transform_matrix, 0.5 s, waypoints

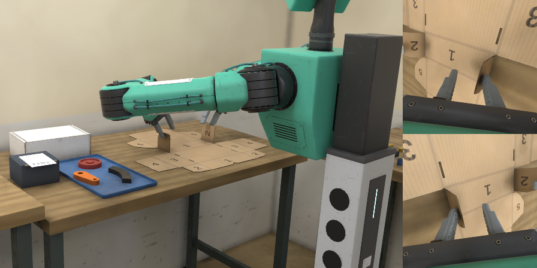R 634 -102 81, 0 51 -86, -1 86 51, 44. L 633 109 80, 1 -51 -86, -1 86 -51, 44. Base. Camera -840 1307 571, 71 -66 -25, -67 -74 5
right matrix: -1.000 -0.008 0.000 0.634 -0.007 0.859 0.512 -0.102 -0.004 0.512 -0.859 0.081; gripper: 0.044
left matrix: -1.000 -0.014 0.009 0.633 -0.016 0.863 -0.506 0.109 -0.001 -0.506 -0.863 0.080; gripper: 0.044
base: 0.000 0.000 0.000

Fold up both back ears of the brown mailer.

right matrix: -1.000 -0.012 0.003 0.633 -0.008 0.818 0.576 -0.050 -0.009 0.576 -0.818 0.040
left matrix: -1.000 -0.013 0.006 0.634 -0.014 0.822 -0.570 0.058 0.002 -0.570 -0.822 0.040
